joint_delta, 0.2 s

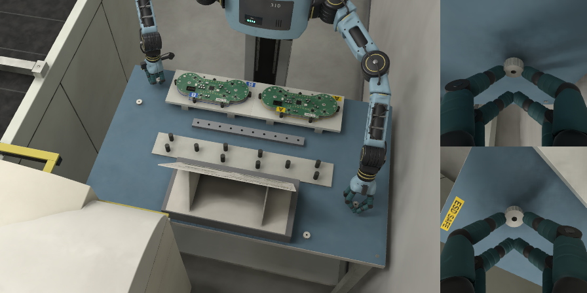R joints 69 111 -103 133 65 -60 -11, 268 -429 28, 7 -8 -99, 76 65 0, 18, tips 18 -16 130, 19 18 131, -19 6 127, -19 -6 127. L joints 80 45 -107 44 104 -39 -92, 667 447 26, 47 1 -88, -1 100 0, 18, tips 18 17 130, 19 -17 130, -19 -6 127, -19 6 127. Torso joints 739. Base. Camera 1370 158 1526, -49 -14 -86, -23 97 -3

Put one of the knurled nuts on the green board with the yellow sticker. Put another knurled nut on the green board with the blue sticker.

R540561572555577413460485t500512496i500480492m500494497r500507497 L582564453616464479565486t500495499i500510497m500498501r500500501 B500500500
